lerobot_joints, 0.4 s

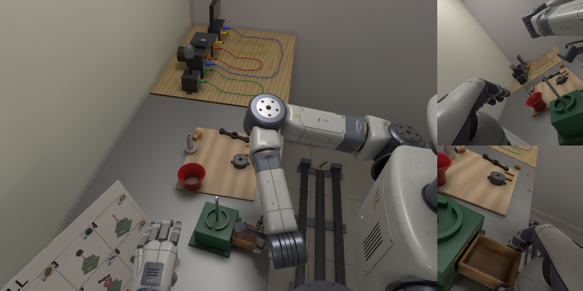R joints 100 -2 -105 112 98 -112 -148, 367 -15 40, 27 -2 -96, -8 -100 0, 50, tips 15 14 124, 24 79 125, 6 79 125, -10 42 56, -22 42 51. L joints 58 52 -38 98 123 -64 -47, 538 150 204, 10 -57 -82, -15 81 -57, 96, tips 15 12 123, 21 -106 124, 4 -106 125, -13 -107 122, -28 -104 102. Torso joints 627. Base. Camera 375 408 835, 17 -67 -72, -97 -24 0
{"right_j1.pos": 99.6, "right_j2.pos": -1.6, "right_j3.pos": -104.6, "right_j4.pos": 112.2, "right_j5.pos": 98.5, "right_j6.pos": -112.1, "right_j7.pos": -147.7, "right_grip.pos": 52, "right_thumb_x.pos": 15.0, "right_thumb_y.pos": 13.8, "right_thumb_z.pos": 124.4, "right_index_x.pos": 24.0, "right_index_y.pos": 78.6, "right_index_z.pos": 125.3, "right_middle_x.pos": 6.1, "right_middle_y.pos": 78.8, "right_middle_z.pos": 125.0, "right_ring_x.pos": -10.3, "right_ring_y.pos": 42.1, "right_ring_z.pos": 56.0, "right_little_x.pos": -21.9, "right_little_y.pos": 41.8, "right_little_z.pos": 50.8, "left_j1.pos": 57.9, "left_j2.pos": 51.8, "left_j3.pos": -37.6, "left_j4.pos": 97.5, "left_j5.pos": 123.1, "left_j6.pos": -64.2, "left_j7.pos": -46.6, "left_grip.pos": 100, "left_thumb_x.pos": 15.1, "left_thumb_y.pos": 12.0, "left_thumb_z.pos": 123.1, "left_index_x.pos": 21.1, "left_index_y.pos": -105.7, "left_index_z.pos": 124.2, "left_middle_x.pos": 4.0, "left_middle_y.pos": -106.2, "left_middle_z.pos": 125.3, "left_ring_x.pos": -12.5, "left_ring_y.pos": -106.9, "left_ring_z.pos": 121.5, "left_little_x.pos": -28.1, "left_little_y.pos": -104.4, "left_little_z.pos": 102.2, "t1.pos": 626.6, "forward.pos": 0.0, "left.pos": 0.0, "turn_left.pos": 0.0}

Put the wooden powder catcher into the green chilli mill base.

{"right_j1.pos": 101.3, "right_j2.pos": -1.6, "right_j3.pos": -106.2, "right_j4.pos": 111.2, "right_j5.pos": 98.7, "right_j6.pos": -110.2, "right_j7.pos": -149.5, "right_grip.pos": 36, "right_thumb_x.pos": 17.3, "right_thumb_y.pos": 45.8, "right_thumb_z.pos": 116.4, "right_index_x.pos": 21.8, "right_index_y.pos": 61.3, "right_index_z.pos": 121.5, "right_middle_x.pos": 6.2, "right_middle_y.pos": 62.2, "right_middle_z.pos": 120.2, "right_ring_x.pos": -10.1, "right_ring_y.pos": 41.9, "right_ring_z.pos": 56.3, "right_little_x.pos": -21.5, "right_little_y.pos": 41.8, "right_little_z.pos": 50.7, "left_j1.pos": 58.0, "left_j2.pos": 51.7, "left_j3.pos": -37.6, "left_j4.pos": 97.5, "left_j5.pos": 123.1, "left_j6.pos": -64.3, "left_j7.pos": -46.5, "left_grip.pos": 100, "left_thumb_x.pos": 15.1, "left_thumb_y.pos": 12.0, "left_thumb_z.pos": 123.1, "left_index_x.pos": 21.1, "left_index_y.pos": -105.7, "left_index_z.pos": 124.2, "left_middle_x.pos": 4.0, "left_middle_y.pos": -106.2, "left_middle_z.pos": 125.3, "left_ring_x.pos": -12.5, "left_ring_y.pos": -106.9, "left_ring_z.pos": 121.5, "left_little_x.pos": -28.1, "left_little_y.pos": -104.4, "left_little_z.pos": 102.2, "t1.pos": 625.8, "forward.pos": 0.0, "left.pos": 0.0, "turn_left.pos": 0.0}
